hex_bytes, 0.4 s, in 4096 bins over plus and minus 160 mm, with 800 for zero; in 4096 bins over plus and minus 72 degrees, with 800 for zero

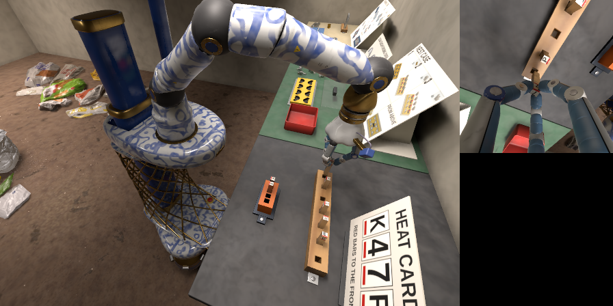R 291 445 415, 1 100 0, -92 1 38, 10, tips 0 -14 146, 11 6 146, -11 6 146. Base. Camera 558, -1 71 71, 100 1 0

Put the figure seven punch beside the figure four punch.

A5CA4562A80280CB42FFF800800800800800800800800800800800800
